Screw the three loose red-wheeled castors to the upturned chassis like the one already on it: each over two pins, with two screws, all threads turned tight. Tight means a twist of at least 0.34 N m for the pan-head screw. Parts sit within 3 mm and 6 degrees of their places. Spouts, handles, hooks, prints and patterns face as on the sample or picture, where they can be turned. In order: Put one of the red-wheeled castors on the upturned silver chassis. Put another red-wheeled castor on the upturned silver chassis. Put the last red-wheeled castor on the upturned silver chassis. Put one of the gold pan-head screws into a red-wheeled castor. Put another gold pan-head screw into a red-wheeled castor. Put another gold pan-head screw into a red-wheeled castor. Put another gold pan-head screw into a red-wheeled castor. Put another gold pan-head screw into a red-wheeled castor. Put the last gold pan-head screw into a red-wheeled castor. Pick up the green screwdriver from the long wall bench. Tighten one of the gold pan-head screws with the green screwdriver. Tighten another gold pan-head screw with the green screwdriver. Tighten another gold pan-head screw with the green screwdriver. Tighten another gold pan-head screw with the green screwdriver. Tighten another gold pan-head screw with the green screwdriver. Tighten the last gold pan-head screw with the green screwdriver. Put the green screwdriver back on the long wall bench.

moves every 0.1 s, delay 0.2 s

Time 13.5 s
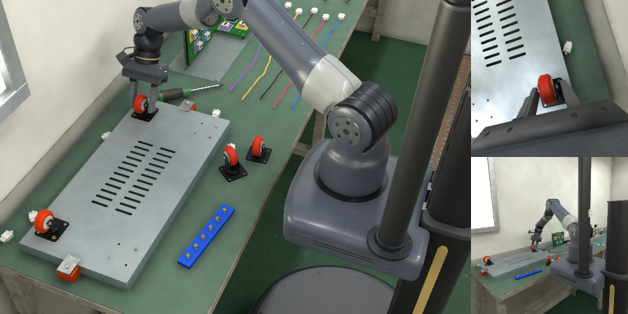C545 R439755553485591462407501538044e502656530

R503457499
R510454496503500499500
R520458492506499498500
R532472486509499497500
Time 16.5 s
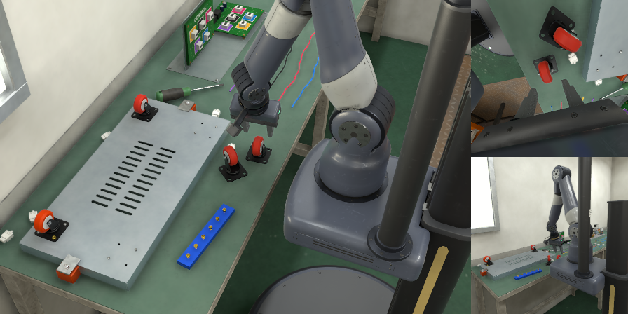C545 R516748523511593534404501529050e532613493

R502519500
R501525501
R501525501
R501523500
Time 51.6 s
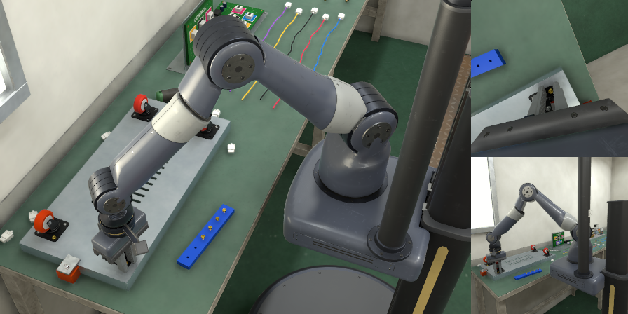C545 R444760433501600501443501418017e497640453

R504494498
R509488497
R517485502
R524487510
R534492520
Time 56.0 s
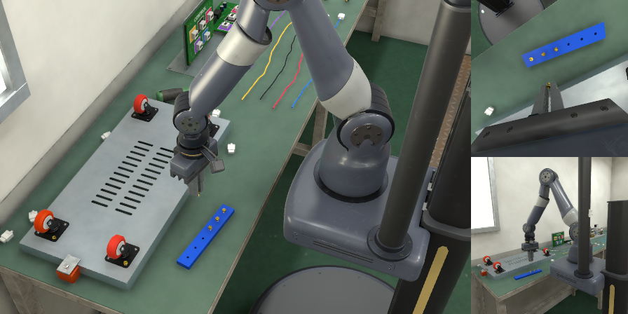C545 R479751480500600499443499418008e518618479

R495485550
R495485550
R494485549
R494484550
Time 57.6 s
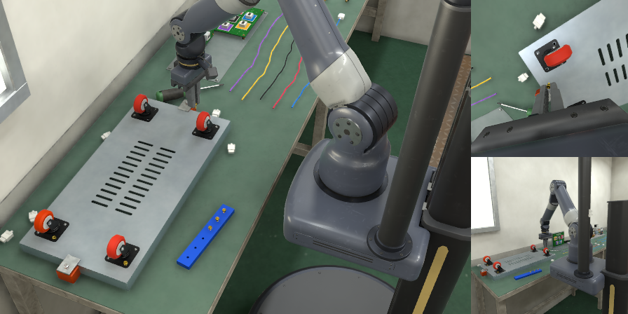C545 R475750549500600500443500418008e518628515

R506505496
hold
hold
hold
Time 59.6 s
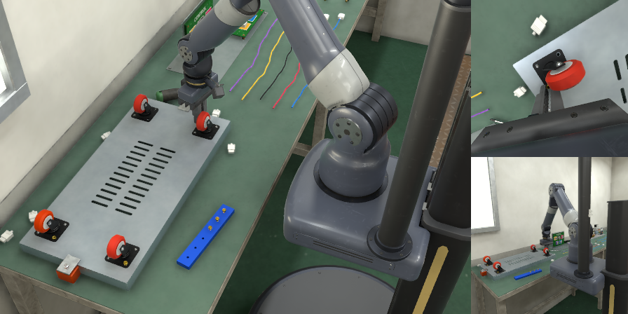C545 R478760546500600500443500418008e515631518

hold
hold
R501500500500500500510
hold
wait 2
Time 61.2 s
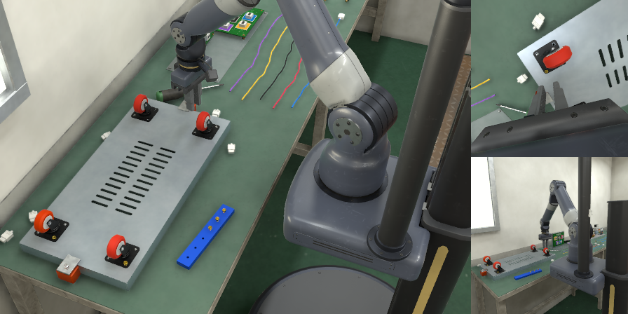C545 R474747549500600500443500418018e519626514

R507498451
R509507450
R510511450
R510510451
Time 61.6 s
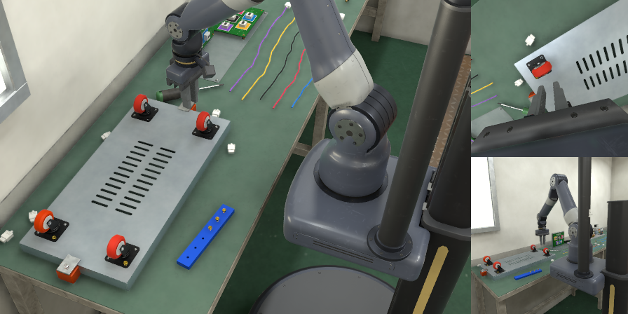C545 R474739532500600500443500418018e524618501

R510511450
R509511451
R510511450
R510510451
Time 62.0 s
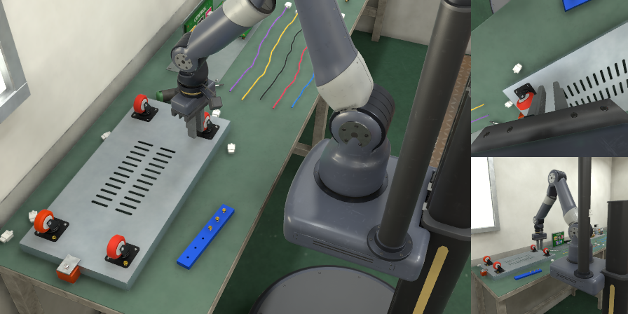C545 R478744510500600501443500418018e524616492

R509510451
R509511450
R510511451
R510511451
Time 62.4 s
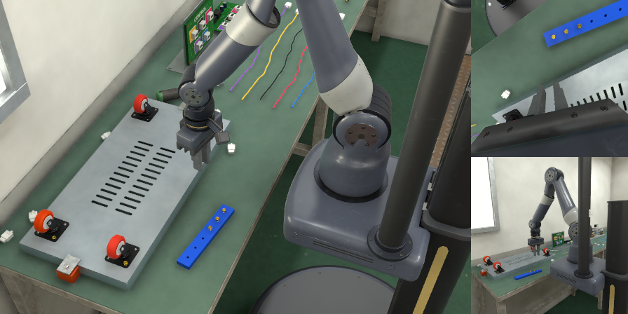C545 R482748491500600501443501418018e523616484

R509511452
R509511456
R506512469
R503513483
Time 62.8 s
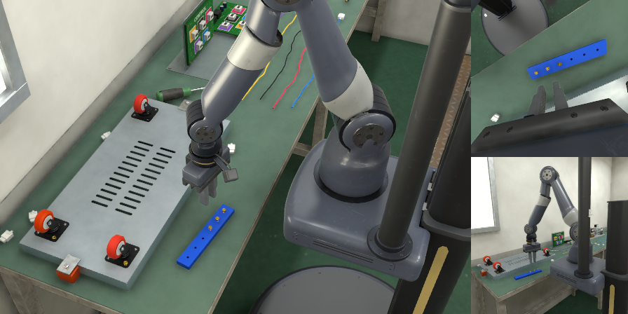C545 R486753469500600501443501418018e520617473

R501509494
hold
hold
hold
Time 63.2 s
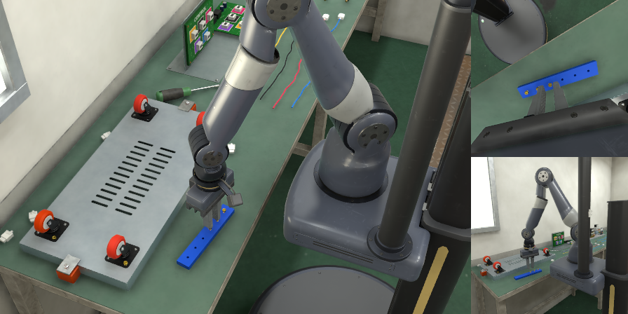C545 R488758460500600501443501418018e516620467

hold
hold
hold
R500500501
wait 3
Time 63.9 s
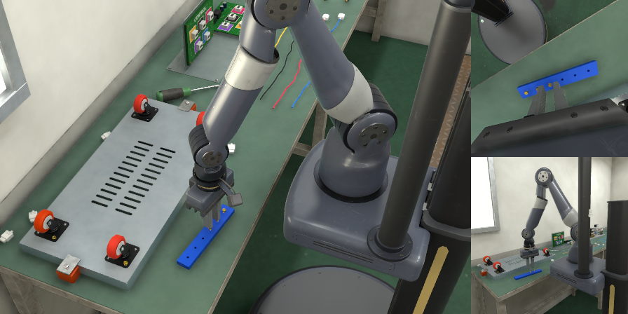C545 R488758460500600500443500418018e516620467

R501507501
R501514501
R501516500
R501513500
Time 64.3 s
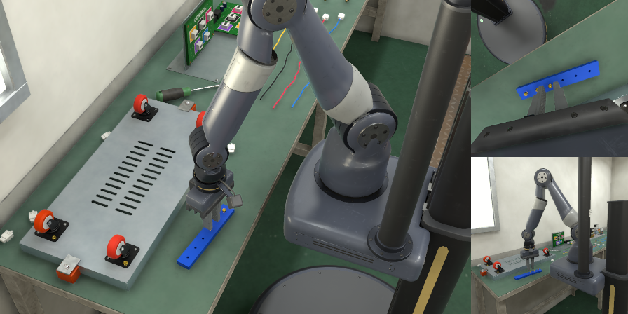C545 R488760461500600500443500418018e515621467

R501507501
R501502501
hold
hold
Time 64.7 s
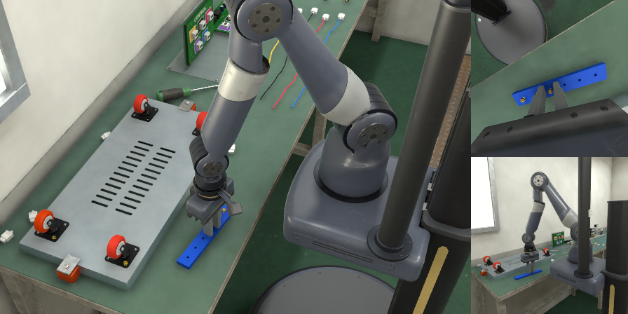C545 R488765460500600500443500418018e509625465

R501499500500500500482
hold
R500500501
hold
hold
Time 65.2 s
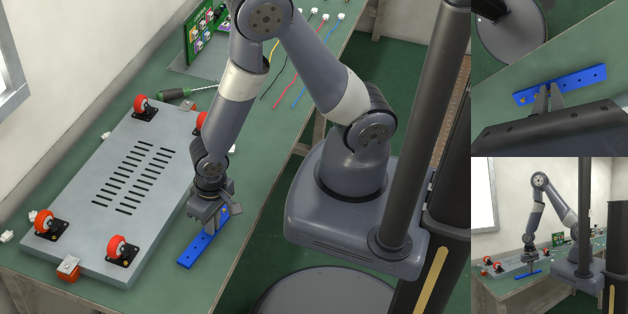C545 R488765460500600500443500418008e510625465

hold
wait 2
R501490501
R501479503
R501473513
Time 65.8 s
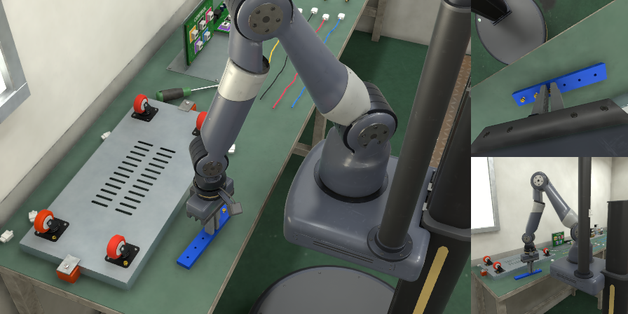C545 R488764460500600500443500418008e510625465

R501474526
R501483540
R502494549
R501500552
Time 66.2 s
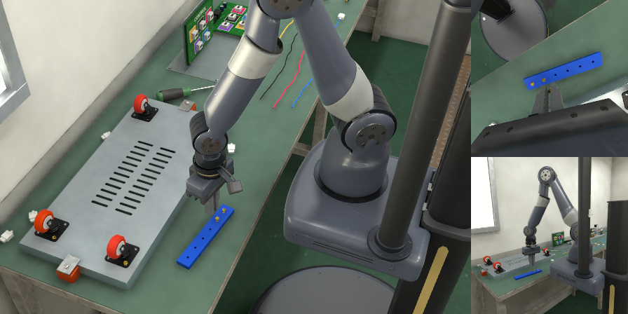C545 R488753471500600500443500418008e520617474

R501501553
R502501553
R502500553
R502500553
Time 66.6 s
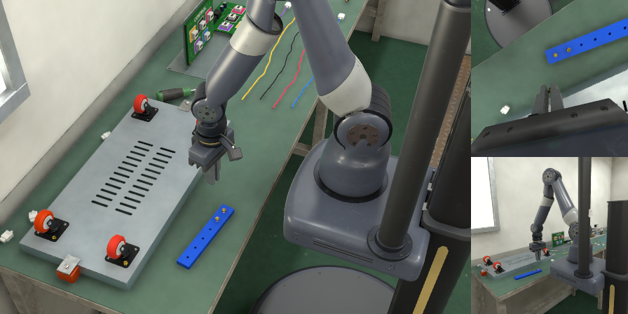C545 R488753490500600499443500418008e520617484

R501501553
R501501553
R501501551
R499502544
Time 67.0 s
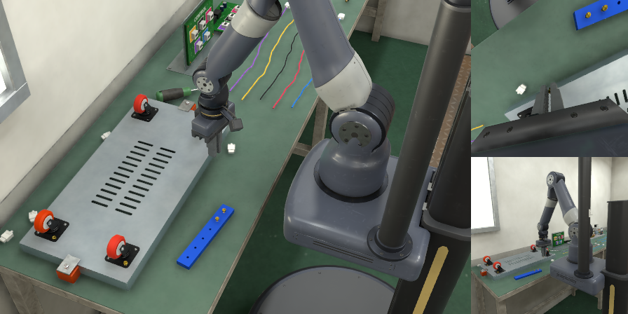C545 R489754515500600499443499418008e521619500

R497504534
R494506521
R493508511
R495505504
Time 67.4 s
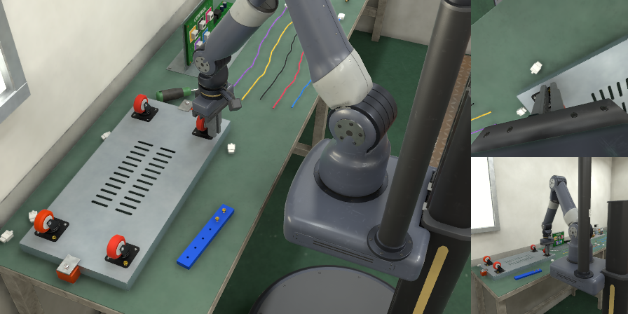C545 R487755530500600500443500418008e520623508

hold
hold
hold
hold
hold
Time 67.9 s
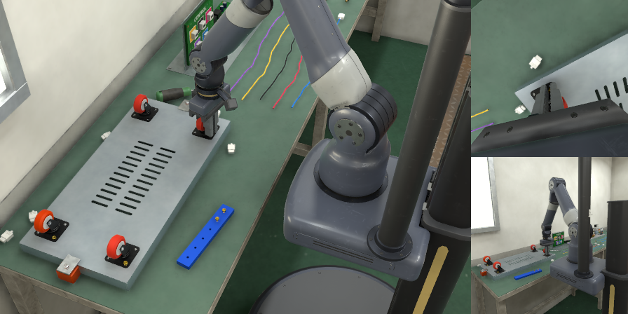C545 R486757531500600500443500418008e519624509

R501500499
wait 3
R501501500
R501503500
R500505500
R500505500
R501505500
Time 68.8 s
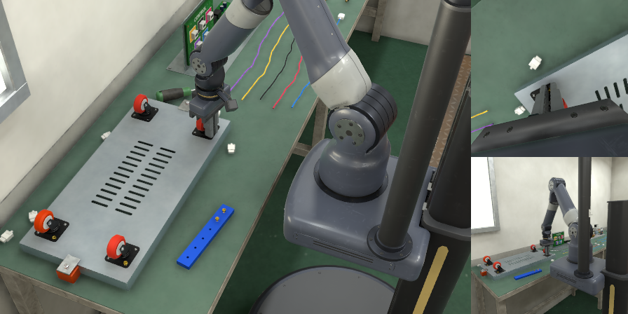C545 R486757531500600500443500418008e518625509

R501505500
R501504500
hold
hold
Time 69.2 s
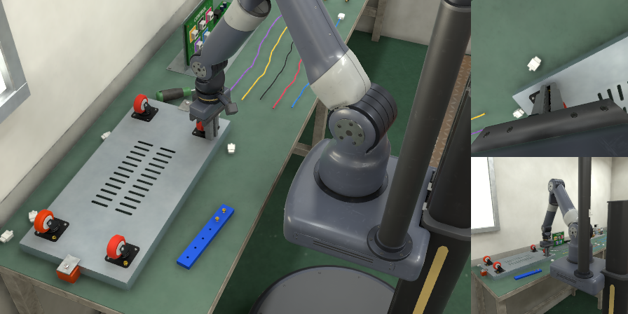C545 R486760531500600500443500418008e517626510

R501500500
hold
hold
hold
R501500500500500500510
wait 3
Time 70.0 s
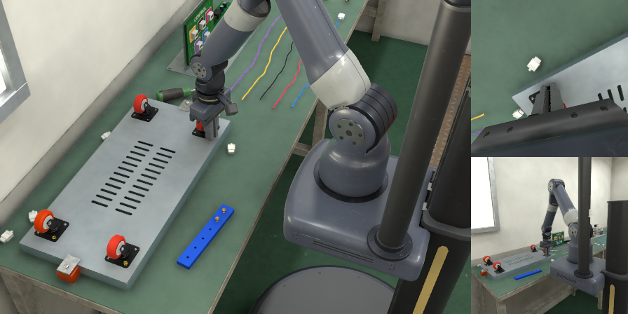C545 R486760531500600500443500418008e517626510

R500499500
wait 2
R504495498
R507490494
R508486488
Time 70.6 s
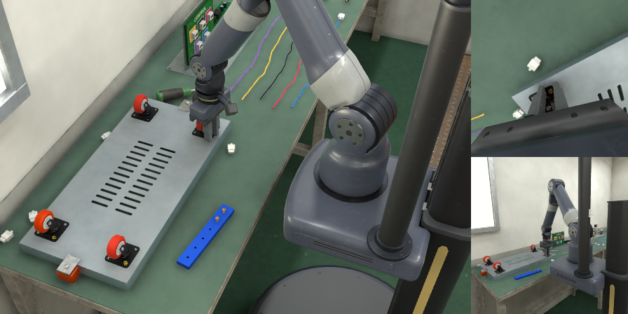C545 R486760531500600500443500418018e517626510

R506486480
R504491467
R502497455
R501500449
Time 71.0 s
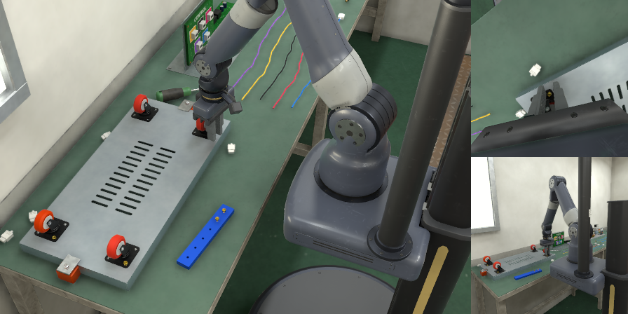C545 R488755526500600500443500418018e521622506

R501500448
R501500449
R501500448
R501501447
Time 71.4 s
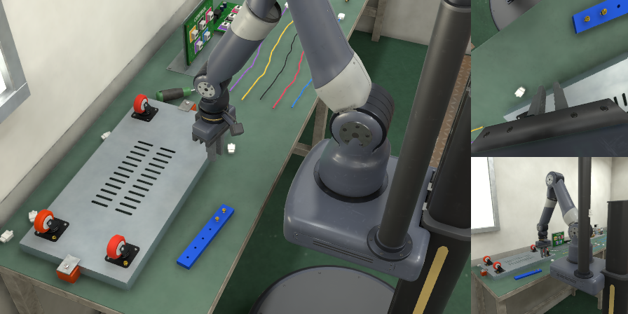C545 R489754502500600501443500418018e520618491

R502501448
R502500451
R501501455
R500506468
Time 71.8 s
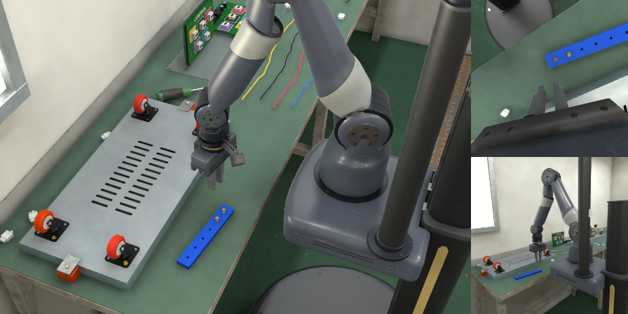C545 R490755480500600501443501418018e519618477

R500510483
R500508494
hold
hold
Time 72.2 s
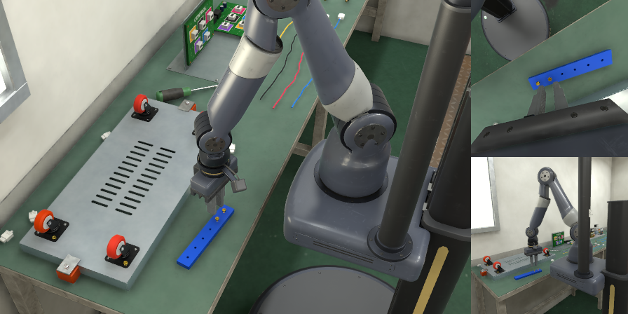C545 R490757468500600501443501418018e517619472

hold
hold
hold
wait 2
R500507501
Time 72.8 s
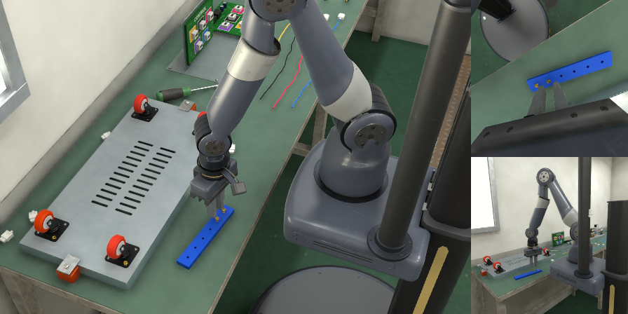C545 R490758468500600500443500418018e516620472

R500514501
R500516501
R500513501
R501507501
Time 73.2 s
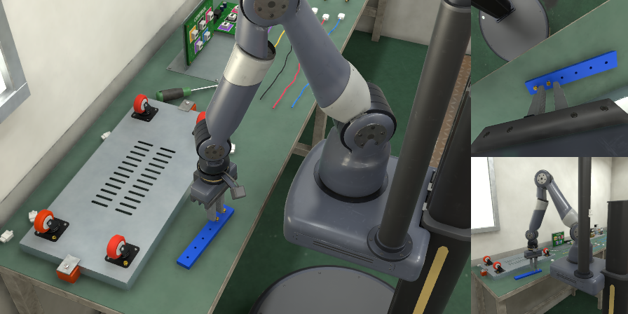C545 R490762468500600500443500418018e513622471

R501502500
hold
hold
R501500501500500500482
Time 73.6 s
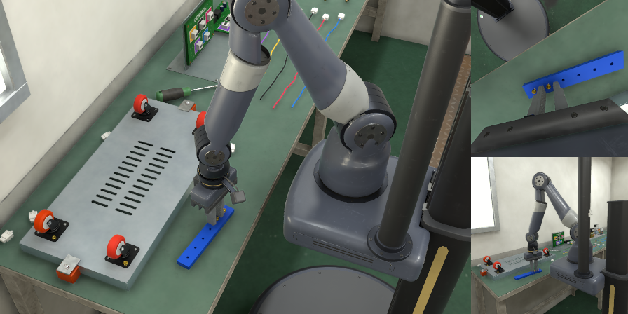C545 R490765468500600500443500418018e509625471

hold
hold
hold
hold
hold
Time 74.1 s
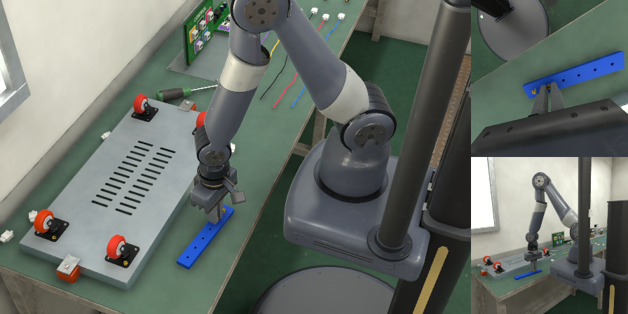C545 R490765468500600500443500418008e509625471

R500488502
R497478506
R489478521
R479482537
R474485544
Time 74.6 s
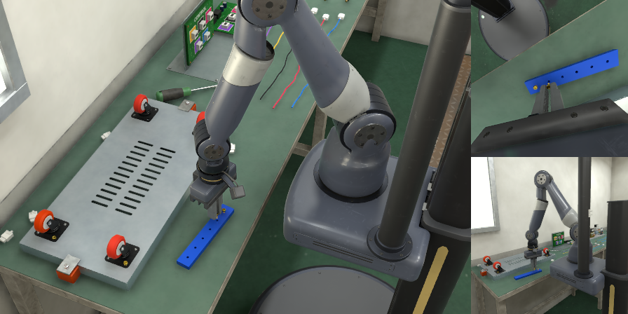C545 R489760469500600500443500418008e514621472

R473486546
R474487546
R474487547
R474487546
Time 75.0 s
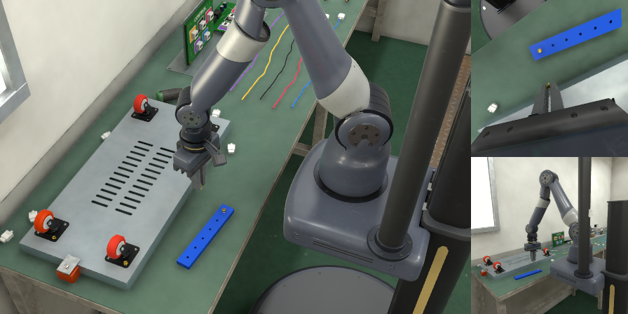C545 R477753489500600499443500418008e516620486

R474486545
R474486545
R473486546
R474487545
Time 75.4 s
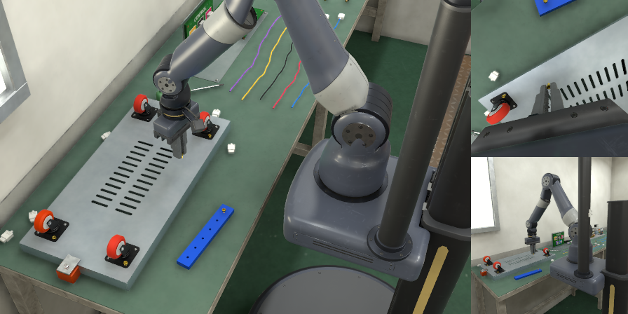C545 R467747506500600500443500418008e515622493

R475487544
R475487544
R474486545
R474486545
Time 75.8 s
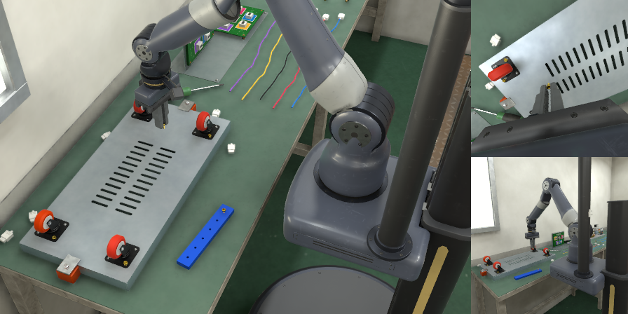C545 R455742526500600500443500418008e511627501

R474486545
R474487545
R474489545
R476497544
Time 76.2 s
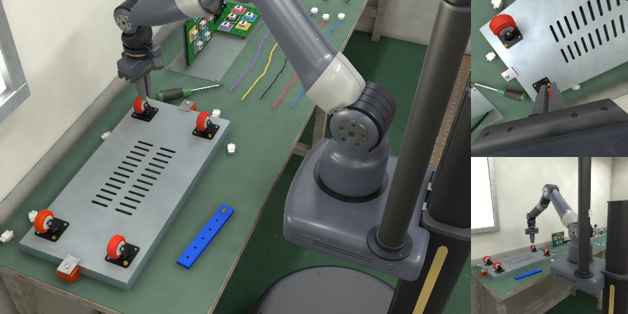C545 R443736546500600500443500418008e506635511

R479508541
R490527525
R503542508
R509544497
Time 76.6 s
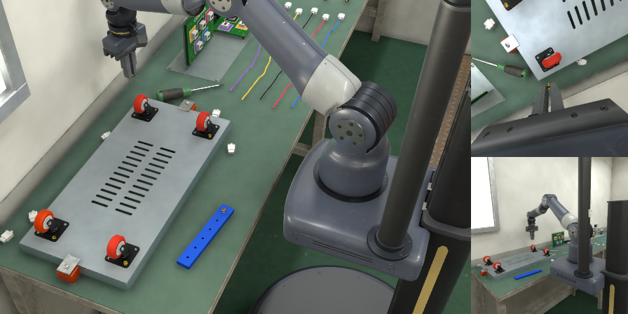C545 R432735565501600499443500418008e498651521

R510537494
R510524493
R509513493
R506505495
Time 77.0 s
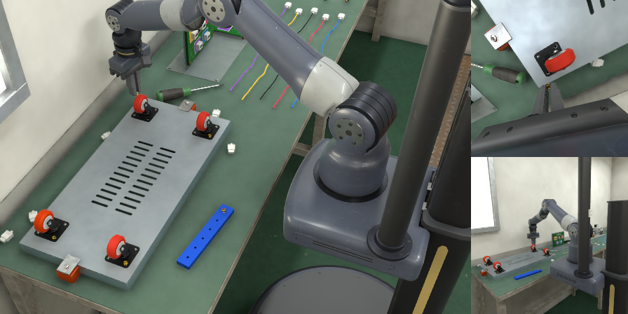C545 R434753566500600500443500418008e496657524

hold
hold
hold
hold
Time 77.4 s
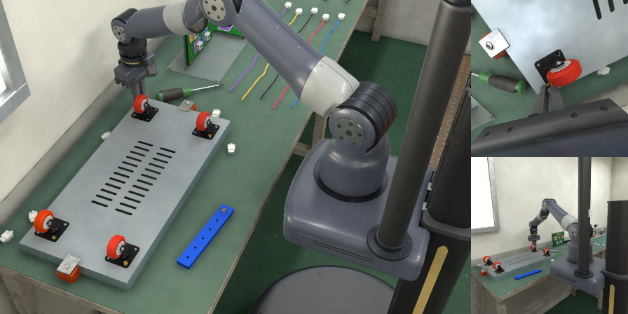C545 R436757564500600500443500418008e497656524

hold
R501499499
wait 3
R501501500
R501503500
R501504500
R501504499
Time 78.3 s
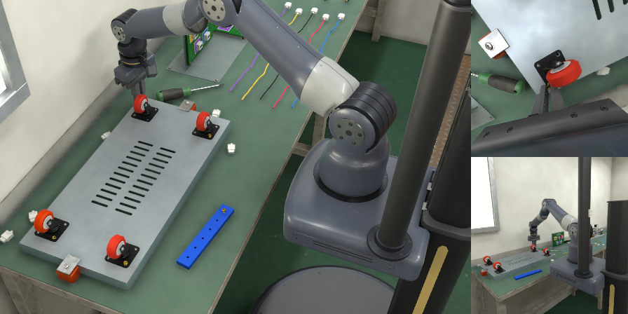C545 R436757564500600500443500418008e497656524

R501505499
R501505500
R501503500
hold
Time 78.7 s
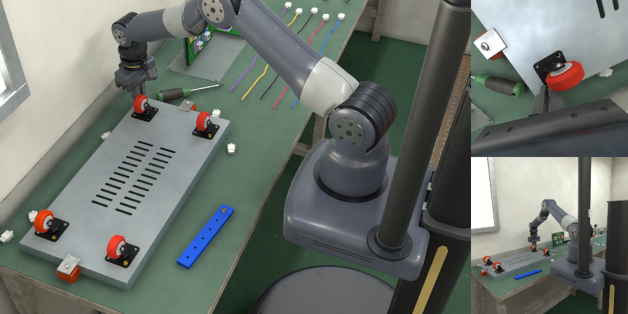C545 R436759564500600500443500418008e496657524

hold
R501500500500500500510
hold
hold
hold
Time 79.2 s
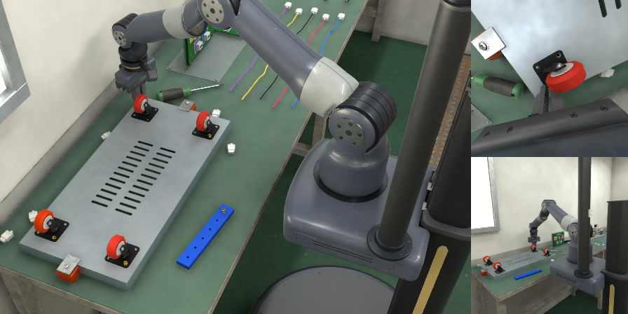C545 R436760564500600500443500418014e496658524

hold
hold
R497494502
R494487505
R492477506
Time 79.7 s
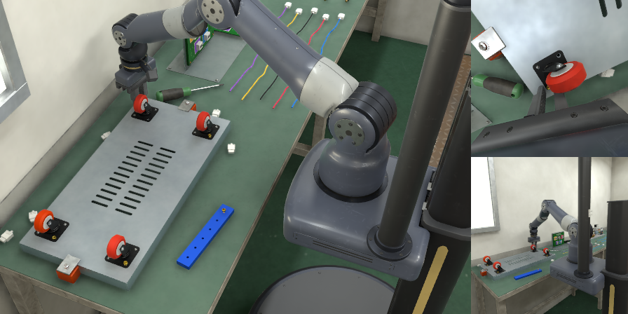C545 R436760564500600500443500418018e496658524

R493468505
R494459503
R497455498
R508466482
